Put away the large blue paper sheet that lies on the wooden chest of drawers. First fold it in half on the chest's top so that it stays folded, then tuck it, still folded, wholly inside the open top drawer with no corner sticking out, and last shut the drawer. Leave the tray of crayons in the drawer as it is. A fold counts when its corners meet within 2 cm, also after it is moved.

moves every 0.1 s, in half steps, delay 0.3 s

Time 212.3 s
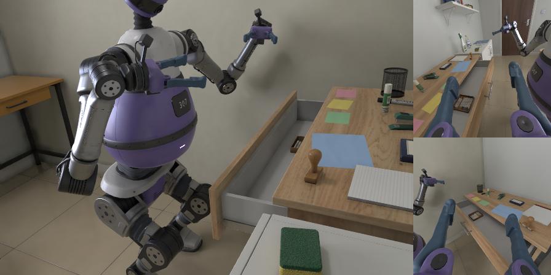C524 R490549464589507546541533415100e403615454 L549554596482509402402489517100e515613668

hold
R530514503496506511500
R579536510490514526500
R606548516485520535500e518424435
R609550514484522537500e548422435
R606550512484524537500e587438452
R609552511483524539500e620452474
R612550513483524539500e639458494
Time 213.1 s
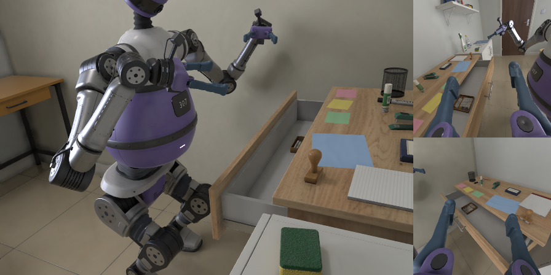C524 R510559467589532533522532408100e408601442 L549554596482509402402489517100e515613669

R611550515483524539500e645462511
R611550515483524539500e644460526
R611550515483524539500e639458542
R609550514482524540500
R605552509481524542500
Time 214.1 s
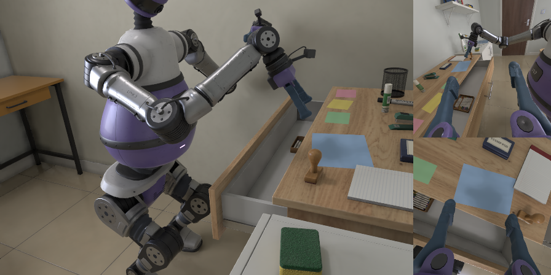C524 R567586471550585485472500404100e473577456 L549554596482509402402489517100e515613669

R538526482
R518514492
hold
R503502499
hold
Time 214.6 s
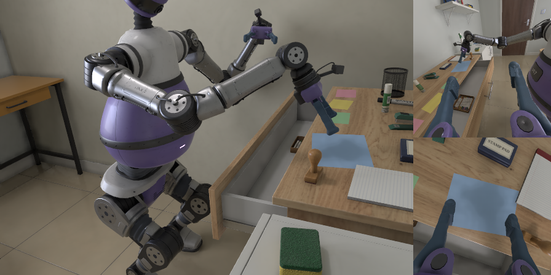C524 R580595466550585485471500404100e478576462 L549554596482509402402489517100e515613669

hold
R518516492500500500480
R538536482
R541546480
R536544481501498498500
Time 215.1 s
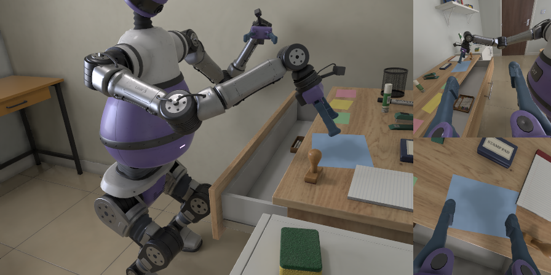C524 R582596465551585485472500404100e479576463 L549554596482509402402489517100e515613668

R522538489
R509534496
R501528498
R500522500
R500512500
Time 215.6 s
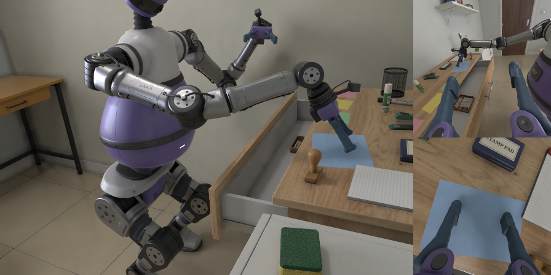C524 R589608461551585486472500404080e482576468 L549554596482509402402489517100e515613668

hold
hold
R502508505
R506508510
R507508516
R507508516
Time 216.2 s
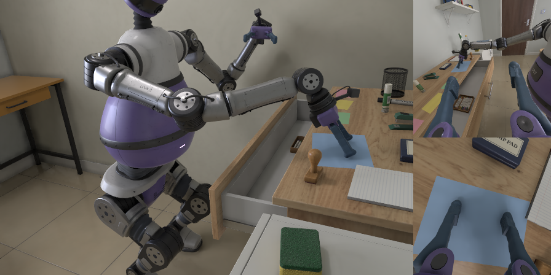C524 R589610461552584485472500404080e482577469 L549554596482509402402489517100e515613669

R507508516
R507508516
hold
hold
R501508503
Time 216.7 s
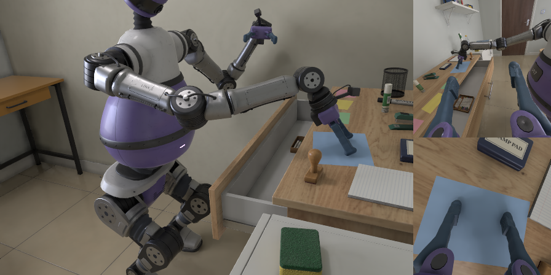C524 R591610464552584485472500404080e484576471 L549554596482509402402489517100e515613668

hold
R501508503502502501490
R502508501502502501490
R502508501502500501490
R499510502502500501490
R499510502502500501490
